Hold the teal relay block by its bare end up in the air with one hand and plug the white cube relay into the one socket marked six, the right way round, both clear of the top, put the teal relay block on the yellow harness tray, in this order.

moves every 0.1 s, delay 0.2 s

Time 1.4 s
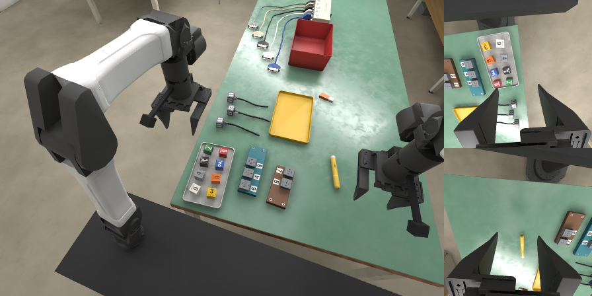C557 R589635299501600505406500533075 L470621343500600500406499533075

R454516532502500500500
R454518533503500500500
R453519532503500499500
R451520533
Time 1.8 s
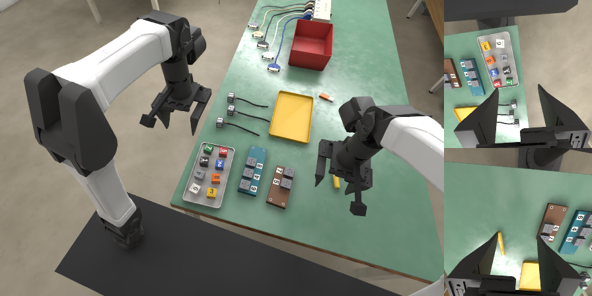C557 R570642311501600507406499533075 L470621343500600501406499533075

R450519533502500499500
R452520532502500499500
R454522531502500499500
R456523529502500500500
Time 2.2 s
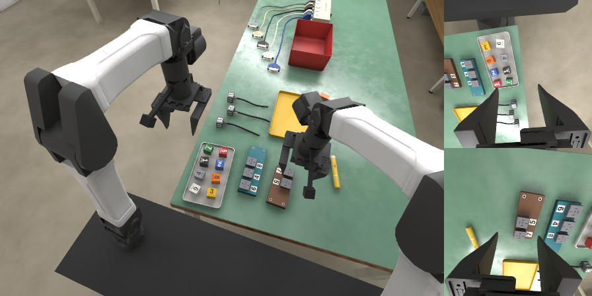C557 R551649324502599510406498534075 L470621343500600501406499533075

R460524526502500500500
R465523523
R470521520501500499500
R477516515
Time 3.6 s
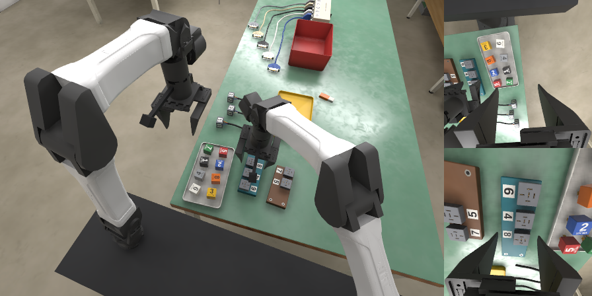C557 R525663341502599515406497533075 L470621343500600500406499534075

R501516500
R501513500
R501509501
R501507500
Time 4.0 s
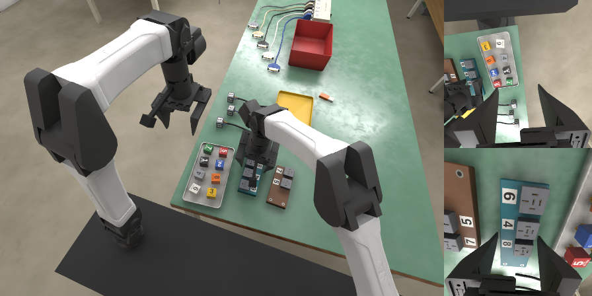C557 R526670340502599514406497533075 L470621343500600501406499533075

hold
hold
R502505500499499500460
R502505500499499500460
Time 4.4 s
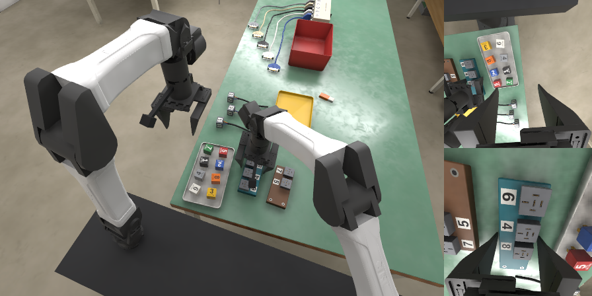C557 R525671340502599514405497532075 L470621343500600500406499533075

R501505501500500500460
R500505501500500500490
R499503500500500500490
R500496501500500500490
R501487502
R499472502501500501500
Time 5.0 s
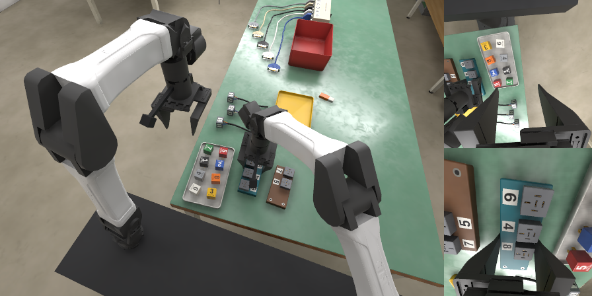C557 R525671340502599514405498531062 L470621343500600500406499533075

R498461503502498501500
R498460502503487501500
R499465503504476501500
R499473503504468501500
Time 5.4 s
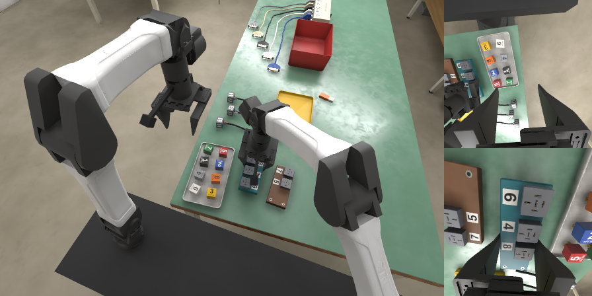C557 R526665340502599513405498531062 L470621343500600501406499533075

R497479503503465501500
R497481502503463502500
R497484501503463502500
R499489500503463501500
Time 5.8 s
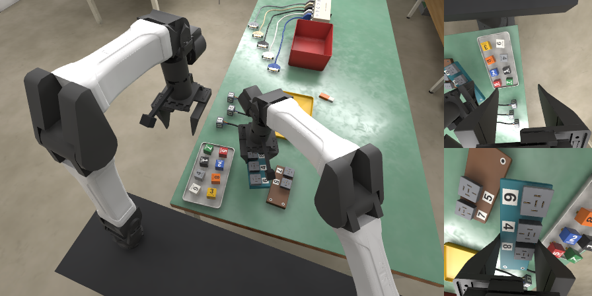C557 R526657340497599514400498492062 L470621343500600500406499533075

R499490500503464500500
R499489500503463501500
R498489501503463501500
R498489500503464501500
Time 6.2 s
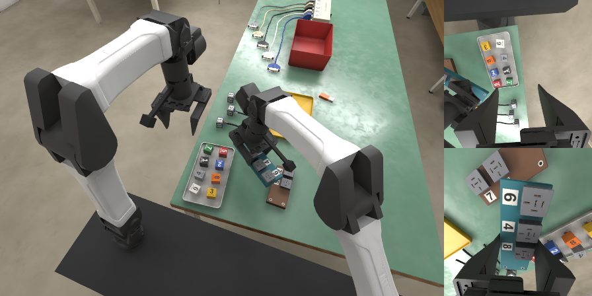C557 R526655340490599513417499444062 L470621343500600500406499533075

R499489500503463500500
R499490500502463500500
R500492500502463500500
R499492501503464501500
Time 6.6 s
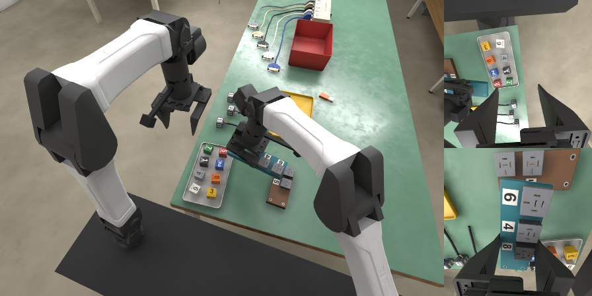C557 R526654340484598508455500411062 L470621343500600500406499534075

R499494501503464501500
R500495499503464501500
R500495498502463500500
R500495498502463500500
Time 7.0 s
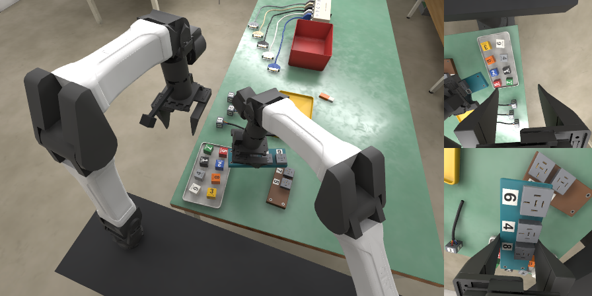C557 R527654340483598500504501400062 L470621343500600500406499533075

R499495500503464501500
R499496499503464501500
R499498499502466500500
R498505500502475501500
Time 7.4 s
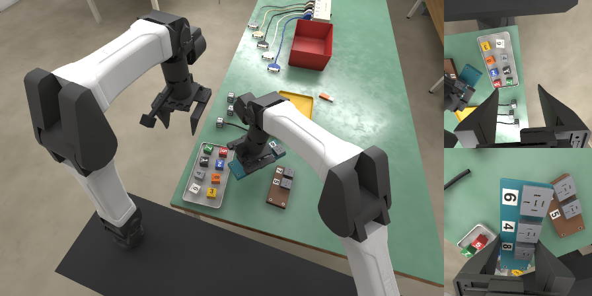C557 R527655339485599493552502415062 L470621343500600500406499534075

R498511501502485501500
R500513500502493500500
R500507502
R501502504
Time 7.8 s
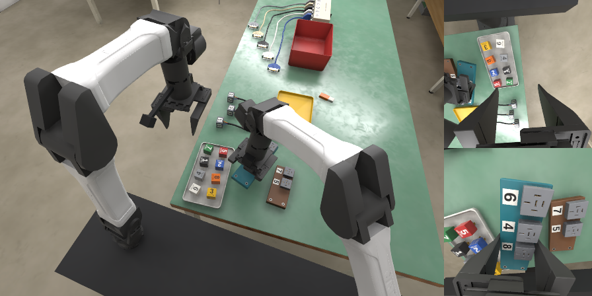C557 R527660338488599489579503438062 L470621343500600500406499534075

hold
hold
R500497504
R501505504
R501514505503499500500
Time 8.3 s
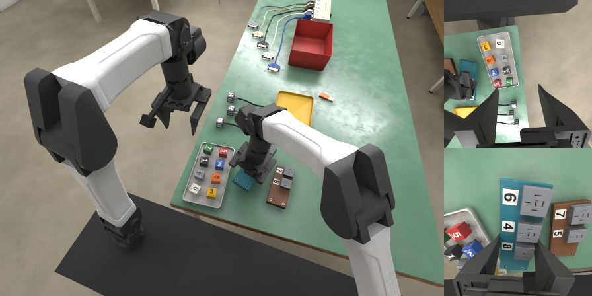C557 R527663338488599489580503440062 L470621343500600500406499533075

R501519503502499499500
R501518502
R502514502500500499500
R502509502
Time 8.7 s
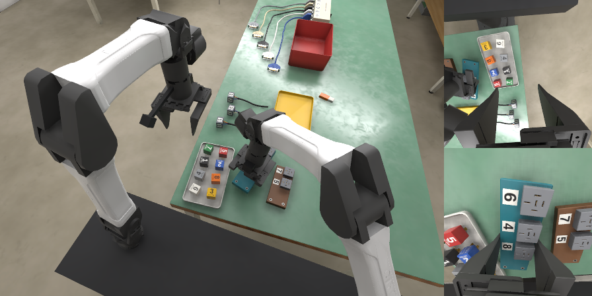C557 R527669338488599490580503441062 L470621343500600500406499533075

R502506503
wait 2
R502506502501500499513 L501504497501506498471
R501504502 L502508494502512496500
R503495502 L503512490502519493500
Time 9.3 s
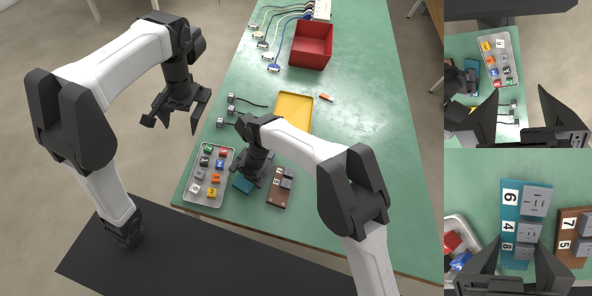C557 R527671338488599489580503441064 L470621343500600501406500534075

R503484502500501500500 L505514488503524491500
R499474500500507501500 L505517486504528490500
R497470500500516502500 L505518486504529489500
R497476500500527504500 L505519485504530489500
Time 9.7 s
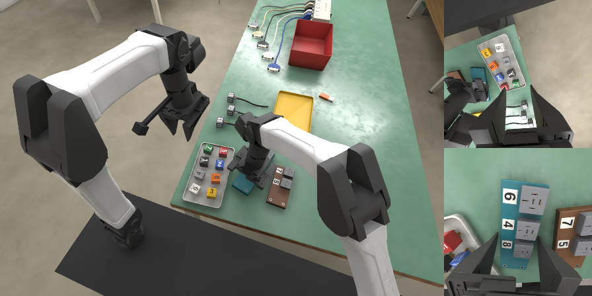C557 R528669338489599488580502440075 L471626340508600502416506555046

R495485499500534506500 L506519485504531489500
R493492496499537507500 L506519483504531489500
R495495496499537507500 L506519483504530488500
R494497495498537506500 L507519483504530488500
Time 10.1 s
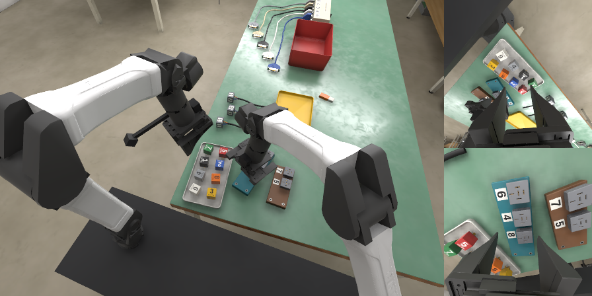C557 R526662337481598492556504418075 L473633334523597501447512584046

R495497495498538506500 L508520484504531489500
R495496497499538507500 L507520484504530489500
R494496496499537507500 L506521484504530489500
R494495497500537507500 L505523484504529489500
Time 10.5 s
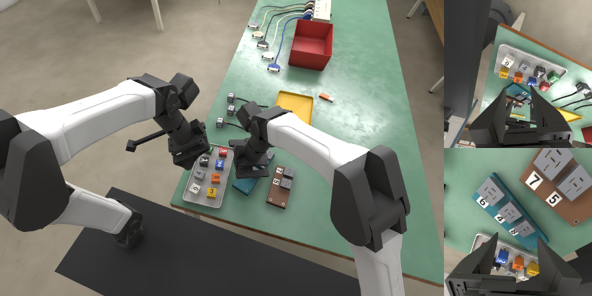C557 R525661336472596502507504400075 L476641328537593493487512598046

R496496498500538506500 L504525484504527489500
R497497497501538505500 L503526485504524491500
R496498497502536504500 L504524487503520492500
R496498497503535503500 L502517493502514494500
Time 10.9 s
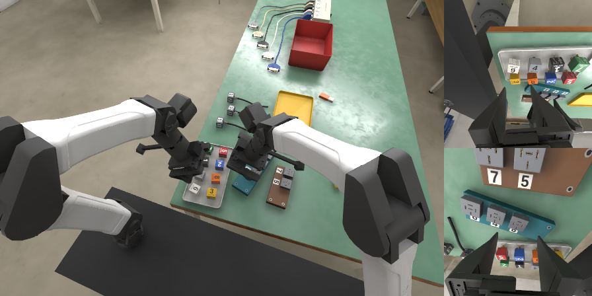C557 R523660334469594517456501410075 L477650322545587482528506596046

R496498498504535502500 L501512494501510497500
R497498497505535502500
R498499497505535501500 L500504498
R499499497505535501500
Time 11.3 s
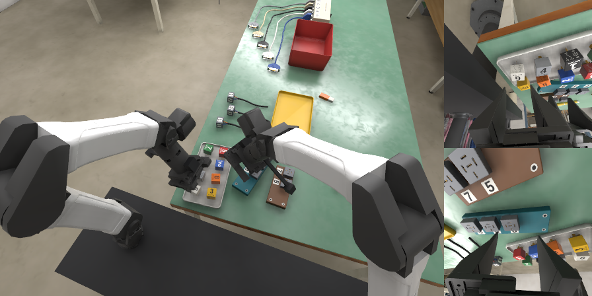C557 R521660333478592533418501443075 L478657318547585475548499588046

R499499498506535501500
R499499497506535501500 L500501499
R499499496505535501500
R500499496505534501500
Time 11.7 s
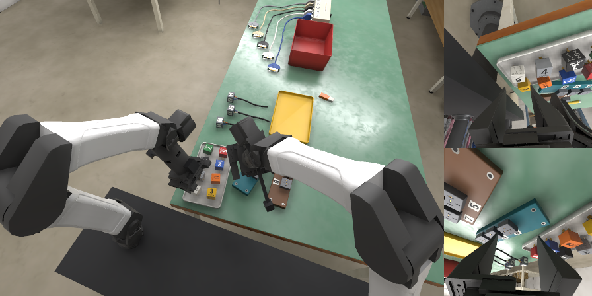C557 R521661331496589545401502488075 L478658318547585475549499587046

R499501497504534501500
R499503497503530500500
R499504496503525500500
R500503496502517500500
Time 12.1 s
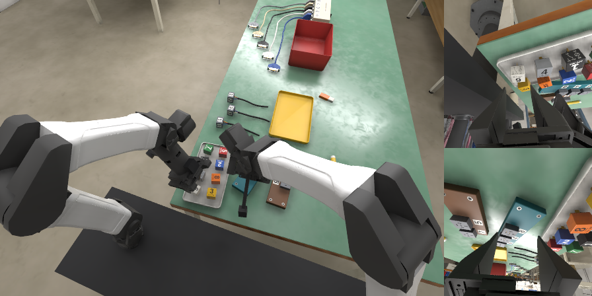C557 R521661330517586548406499535075 L478658318547585475549499587046

R500502497501511500500
hold
R500501500500502499500
hold
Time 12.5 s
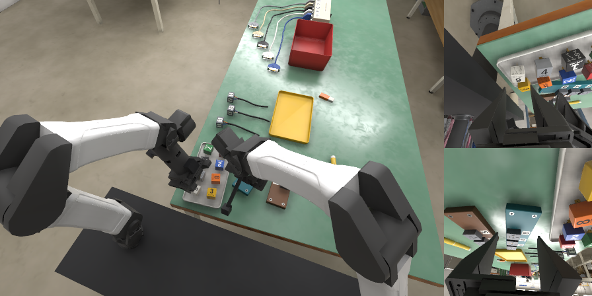C557 R520661329529585544419497559075 L478658318547585475549499587046

hold
R498507500503500497500 L503509498499500498500
R496514500505499496500 L505518497
R496521499504499496500 L504522497498500498500
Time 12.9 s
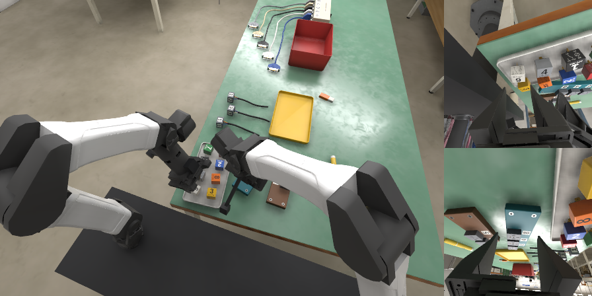C557 R520661329530585544420497560075 L478658318547585475549499587046

R498524499503500497500 L503521499
R500521500 L502517499
R501515500 L500512500
R500508500500500499500 L500507499
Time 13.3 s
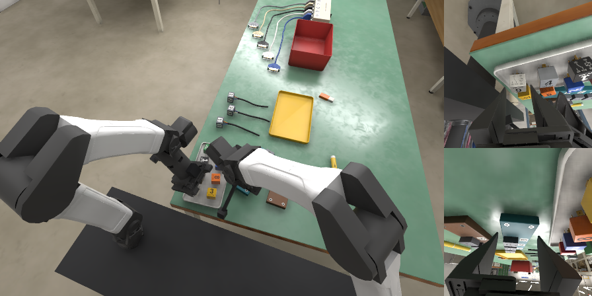C557 R519668329533581549419497559075 L480665318549583474549499587046

hold
hold
hold
R500503500500500499460 L500501499499499500460
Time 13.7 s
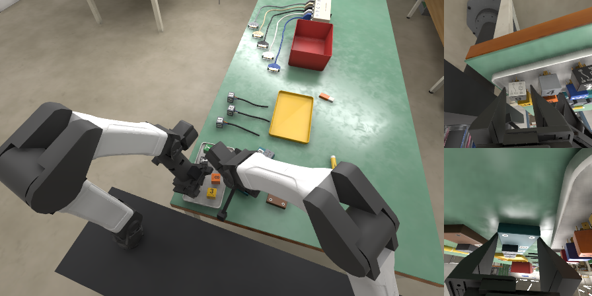C557 R519671329533580549419497559075 L480668318549583474549499587046

R500503500500500499460 L500501499499499500460
R500503501500500500460 L501501498500500500465
R500503501500500500490
R498499500500500500490 L500498499
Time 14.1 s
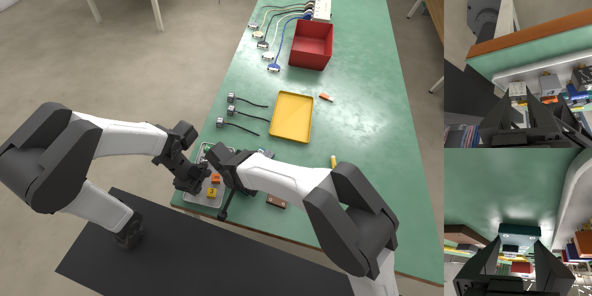C557 R519671329534580549420497559062 L480668318549583474548499588027

R498493502501500500490 L500491499
R499482503502500500500 L500480499
R499468505503500500500 L501468502
R502456506504497501500 L506460505
R507451505506492502500 L515458508500499499500
